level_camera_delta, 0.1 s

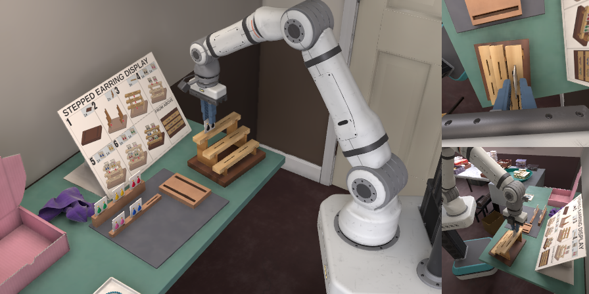R -40 939 1387, 3 100 -2, -73 4 68, 15. Base. Camera 1111, 0 60 80, 100 1 0

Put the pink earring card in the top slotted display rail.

R496492496500500500506 B500500500
